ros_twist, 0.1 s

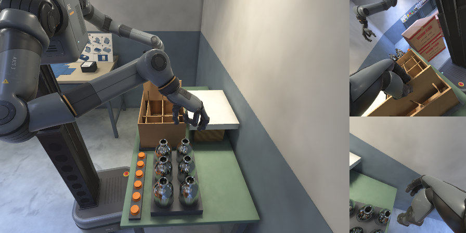R 478 -403 446, -1 0 -100, 90 -44 0, 62, tips 17 8 123, 27 86 125, 6 86 124, -13 40 67. L 442 225 286, -1 -8 -100, 20 98 -8, 0, tips 17 -38 123, 24 -53 125, 6 -53 124, -14 -42 57. Base. Camera 333 -850 832, 17 77 -61, 98 -21 1

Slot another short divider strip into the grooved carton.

right_twist: {linear: {x: 0.000, y: 0.000, z: 0.000}, angular: {x: 0.00, y: 0.00, z: 0.00}}
right_gripper: {position: 0.062}
right_thumb: {thumb_x: 0.000, thumb_y: 0.000, thumb_z: 0.000}
right_index: {index_x: 0.000, index_y: 0.000, index_z: 0.000}
right_middle: {middle_x: 0.000, middle_y: 0.000, middle_z: 0.000}
right_ring: {ring_x: 0.000, ring_y: 0.000, ring_z: 0.000}
left_twist: {linear: {x: 0.002, y: 0.004, z: -0.159}, angular: {x: 0.00, y: 0.00, z: 0.00}}
left_gripper: {position: 0.000}
left_thumb: {thumb_x: 0.000, thumb_y: 0.000, thumb_z: 0.000}
left_index: {index_x: 0.000, index_y: 0.000, index_z: 0.000}
left_middle: {middle_x: 0.000, middle_y: 0.000, middle_z: 0.000}
left_ring: {ring_x: 0.000, ring_y: 0.000, ring_z: 0.000}
cmd_vel: {linear: {x: 0.000, y: 0.000}, angular: {z: 0.00}}
